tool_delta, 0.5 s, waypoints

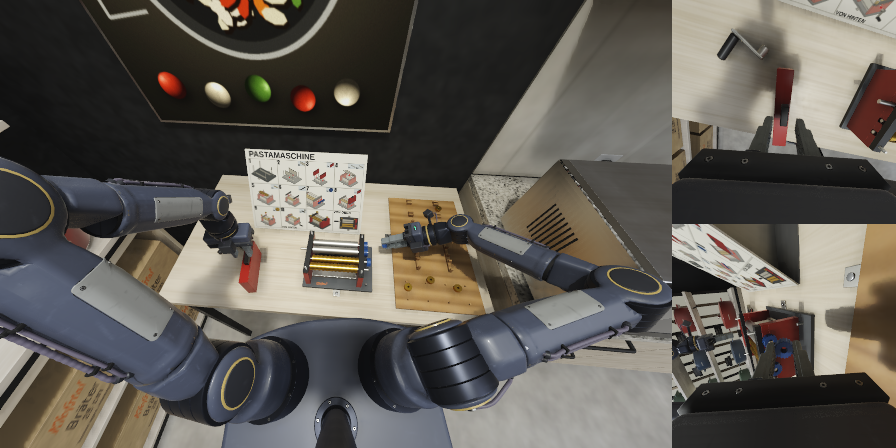R 169 652 377, -87 49 7, 49 87 -4, 24. L -281 599 315, 0 100 0, 100 0 8, 32. Base. Head -3 55. Camera 1595, 0 82 57, 100 0 0

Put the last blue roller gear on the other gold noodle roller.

R430474512542499500476 L500500500 B500500500 E500500
